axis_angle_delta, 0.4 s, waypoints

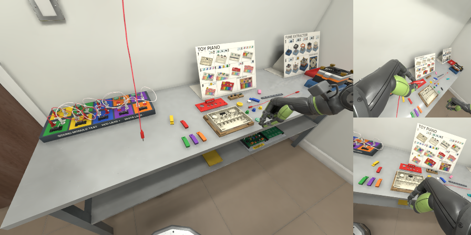R 471 -267 134, -9 36 -93, 97 23 0, 0, tips 14 41 123, 18 52 126, 6 44 68, -10 41 60, -22 41 55. L 490 134 497, 14 -77 -63, -98 -17 0, 0, tips 15 -36 124, 16 -55 125, 6 -45 63, -10 -43 56, -22 -41 52. Base. Head 6 42. Camera 105 8 467, 74 7 -67, 10 -100 0

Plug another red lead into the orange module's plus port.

right position: 0.0 0.0 0.0; thumb: 0.1 0.3 -0.1; index: 0.0 -0.3 -0.1; middle: 0.0 0.0 -0.1; ring: 0.0 0.0 0.0; little: 0.0 0.0 0.0
left position: -3.1 10.1 -0.3; rotation: 0.27 0.17 -0.95 0.4; thumb: 0.2 -1.1 -0.3; index: 0.2 1.0 -0.3; middle: 0.0 0.0 0.0; ring: 0.0 0.0 -0.1; little: 0.0 -0.1 0.0
base: 0.0 0.0 0.0
